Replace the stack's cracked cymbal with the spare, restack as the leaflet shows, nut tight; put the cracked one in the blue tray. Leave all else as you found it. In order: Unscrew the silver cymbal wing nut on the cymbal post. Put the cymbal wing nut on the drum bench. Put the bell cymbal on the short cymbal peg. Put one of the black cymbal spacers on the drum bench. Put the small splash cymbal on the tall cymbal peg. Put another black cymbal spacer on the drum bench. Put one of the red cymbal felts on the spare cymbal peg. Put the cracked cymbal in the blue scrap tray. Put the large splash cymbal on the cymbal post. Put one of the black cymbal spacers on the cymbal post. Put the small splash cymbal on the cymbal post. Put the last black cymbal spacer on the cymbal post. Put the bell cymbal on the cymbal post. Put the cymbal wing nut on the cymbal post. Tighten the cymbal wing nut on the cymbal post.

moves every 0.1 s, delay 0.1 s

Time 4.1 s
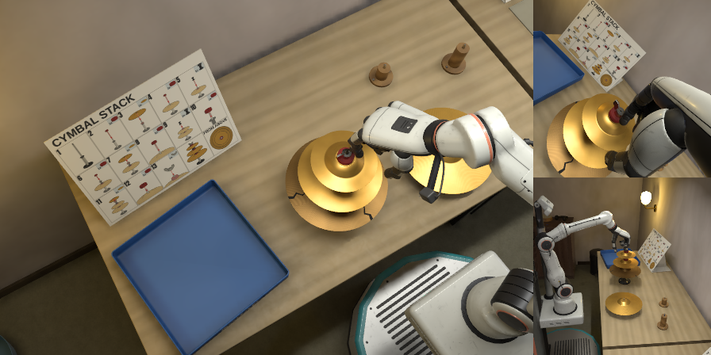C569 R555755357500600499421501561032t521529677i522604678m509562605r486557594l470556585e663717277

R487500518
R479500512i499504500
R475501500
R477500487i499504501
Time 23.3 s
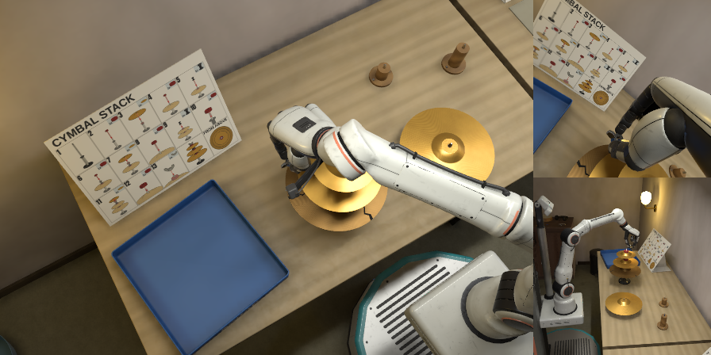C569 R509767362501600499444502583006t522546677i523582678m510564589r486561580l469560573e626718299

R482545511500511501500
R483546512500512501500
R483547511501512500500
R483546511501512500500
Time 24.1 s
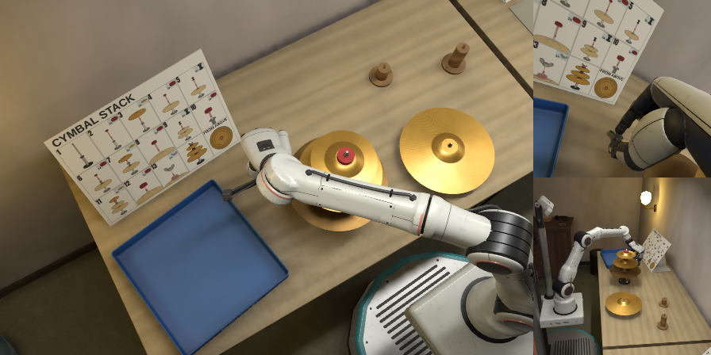C569 R492808372500600499477501597006t522546677i523582678m510564589r486561580l469560573e601729307

R491535506500506500500
R497527502
R501517500501501501500
R502510500
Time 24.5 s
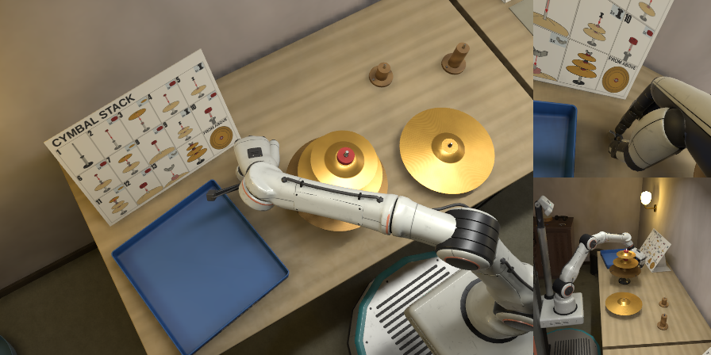C569 R487824374501600499486501599006t522546677i523582678m510564589r486561580l469560573e592736310

hold
R501500500
hold
hold
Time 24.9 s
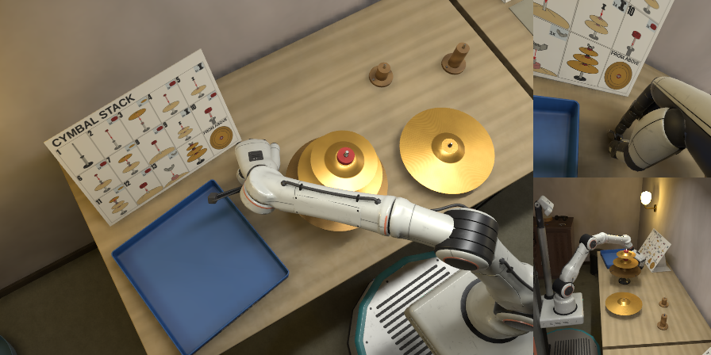C569 R487827375500600500487500599006t522546677i523582678m510564589r486561580l469560573e592737310

Rt501508498i501493498
Rt500503499i500498499
Rt500499500i500501500
Rt500499500i500501500
Rt500498500i500502500
Rt500498500i499503500
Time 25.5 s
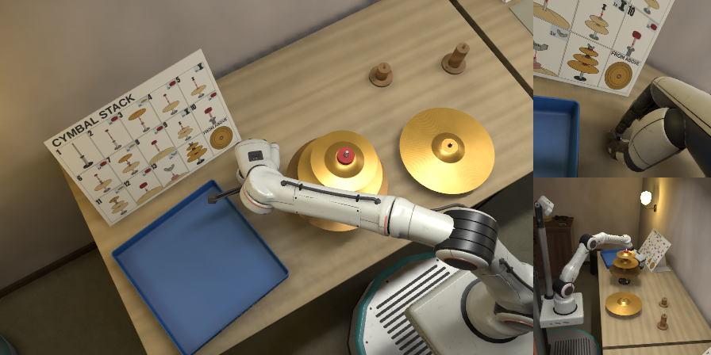C569 R487827375500600500487500599008t521544677i523584678m510564589r486561580l469560573e592737310

Rt500495500i499508500m500499502r500499502l500499502
Rt500490500i498515500m499501505r500500505l500500504
Rt500493500i499516499m499499507r500499506l500498505
Rt500497500i499513499m500498511r500499504l501497508
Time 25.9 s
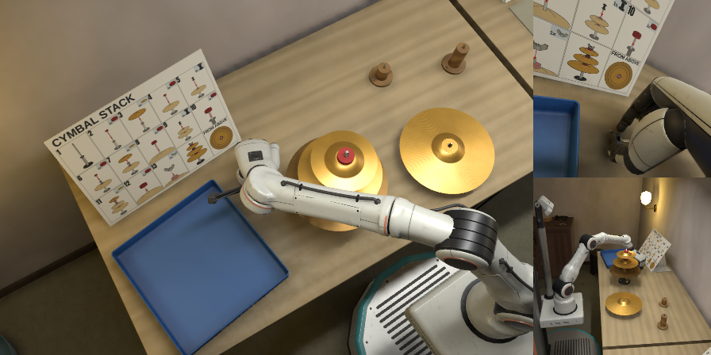C569 R487827375500600500487500599018t521539677i522591678m509564592r486561582l468559575e592737310

Rm500498508r500496506l502497505
Ri500498501m500500503r500497507l501498504
Ri500494501m500500503r500498505l501500503
Rt500501500r500500503
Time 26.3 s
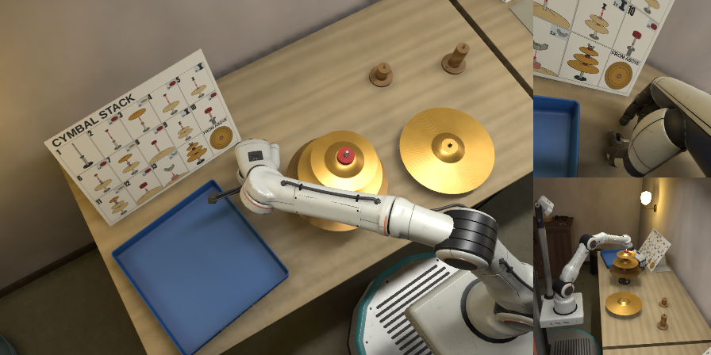C569 R487827375500600500487500599026t521535677i521603678m509562602r486557590l470556582e592737310

Rt500504499i500498499m500500503
Rt500501500i500498500m500500502r500500501l500500501
Rt500499500i500498500
R501494499
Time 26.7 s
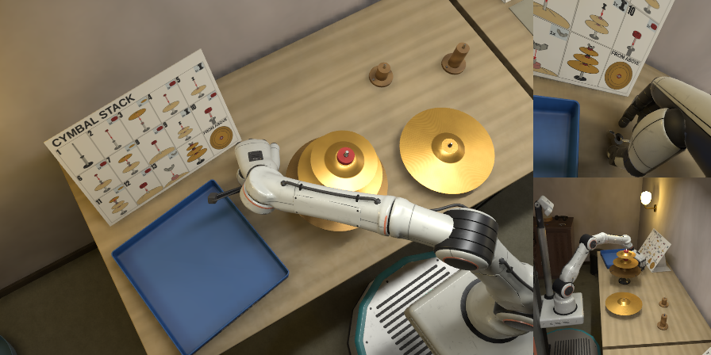C569 R487827375500600500487500599022t521537676i521599678m509562605r486557593l470556585e592737310

R501488499
R501483500
R502481500
R502484500
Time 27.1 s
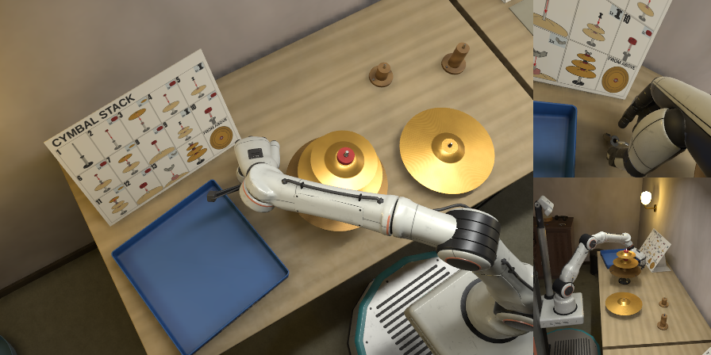C569 R487822375500600500487500599023t521536677i521598678m509562605r486557593l469556585e593736309

R501489500
R501495500
hold
hold
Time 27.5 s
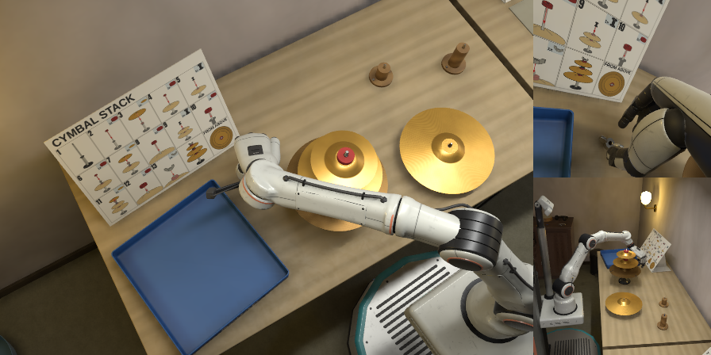C569 R487818375500600500487500599023t521536677i521598678m509562605r486557593l469556585e593735309

hold
Rt500498500i500502500m499500501
Rt500488503i500513503m499500514r500500503l501499501
Rt500473503i502527503m497518547r499500532l502495518
Rt500460500i505538500m496558566r496532569l499513553
Rt501467497i505526498m496575552r494581570l491557565
Rt501479496i506521496m500556520r498581540l487586539
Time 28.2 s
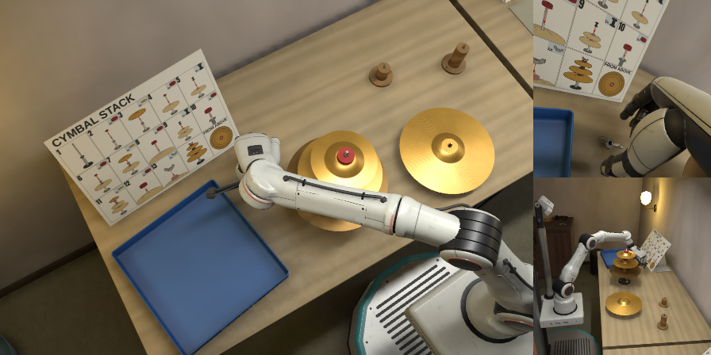C569 R487818375500600500487500599076t521507680i524627681m506583658r485559634l471552612e593735309

Rt500489497r501550508l492571505
Rm501516499r501521498l500530494
Rr500511498l502510495
Rl500506497
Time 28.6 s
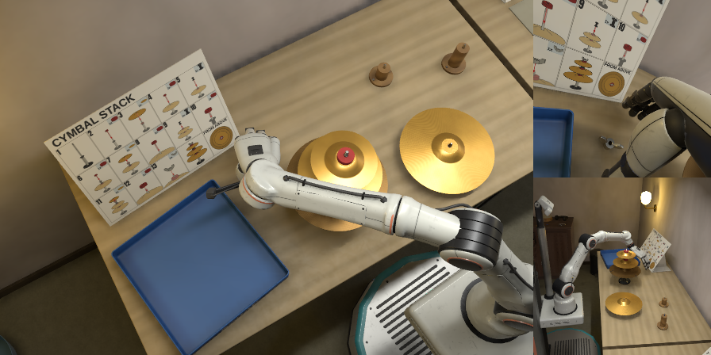C569 R487818375500600500487500599136t521485675i529647677m506641678r483643674l460641649e593735309

hold
Rr500501500
hold
hold
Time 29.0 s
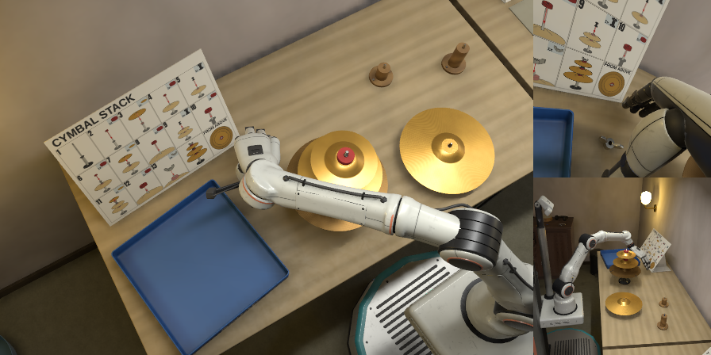C569 R487818375500600500487500599136t521484675i530647677m506649678r482650673l460646647e593735309

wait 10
R506489504497502502500t500508501i500496500m500496500r500496500l500497502
R511478508494505504500t500514501i500491500m500490500r500490500l500492504
R516466514492509506500t500515501i500491500m500488500r500488500l500491504
R519461516490511508500t500513500i501494498m500488500r500488500l500493503
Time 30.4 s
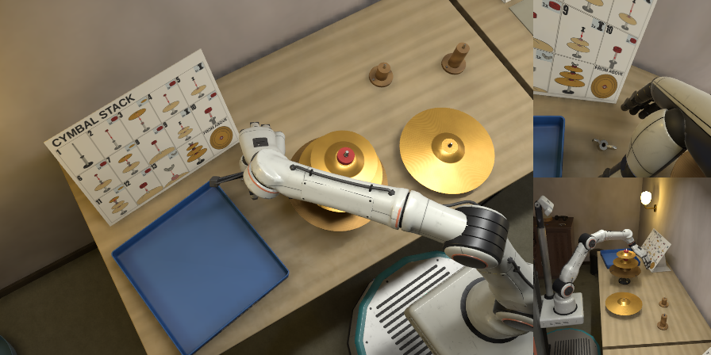C569 R490812377496600494492506600123t521496676i529638679m506642678r482642673l460640650e596734310

R521458518488511508500t500513500i501492499m500488500r500488500l500496502
R521457517488511508500t500513500i500488500m500488500r500488500l501493503
R521459516488511508500t500514500i500487500m500488500r500488500l501489503
R522459516488511508500t500511500i500487500m500488500r500488500l500492502
